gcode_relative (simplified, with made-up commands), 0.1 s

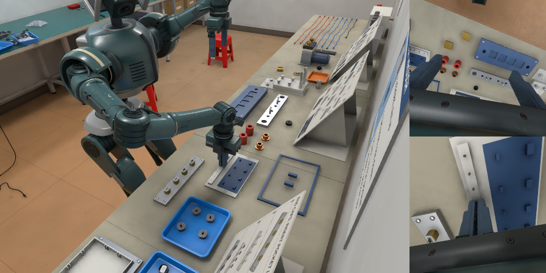R 474 -126 28, -1 0 -100, 99 -13 -1, 3. L 344 172 322, 0 0 -100, 0 100 0, 110. Base. Camera 740 -846 725, -33 73 -60, 92 40 -3

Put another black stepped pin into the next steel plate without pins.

T1 G91 G1 X0.0 Y0.0 Z0.0 A0.0 B0.0 C0.0 S0.0
